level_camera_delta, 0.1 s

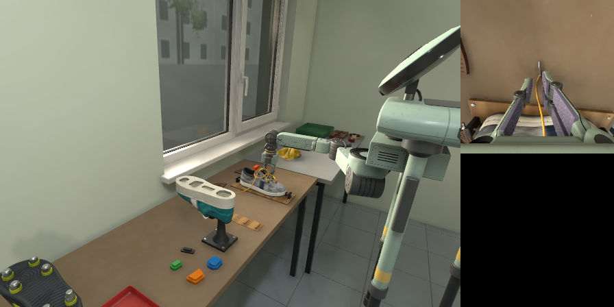R 246 645 1428, 0 100 0, 89 0 -46, 18. Base. Camera 1439, 1 33 94, 100 -3 0

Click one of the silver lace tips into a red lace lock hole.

R501503499499499501500 B500500500
